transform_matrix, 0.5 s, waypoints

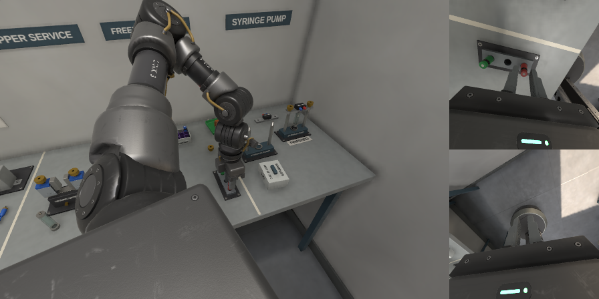R 484 -248 233, 0 0 -100, -36 -93 0, 16. L 326 440 52, 0 0 -100, -17 -99 0, 24. Base. Head 60 42. Camera 92 72 593, 37 64 -67, 87 -50 0
right matrix: 0.931 -0.364 0.003 0.484 -0.364 -0.931 0.000 -0.248 0.003 -0.001 -1.000 0.233; gripper: 0.016
left matrix: 0.986 -0.169 -0.001 0.326 -0.169 -0.986 0.001 0.440 -0.001 -0.001 -1.000 0.052; gripper: 0.024
base: 0.000 0.000 0.000
head: 1.046 0.734

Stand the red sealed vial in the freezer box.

right matrix: 0.931 -0.364 0.003 0.484 -0.364 -0.931 0.000 -0.247 0.002 -0.001 -1.000 0.232
left matrix: 0.986 -0.169 -0.002 0.327 -0.169 -0.986 -0.001 0.440 -0.002 0.001 -1.000 0.052; gripper: 0.010
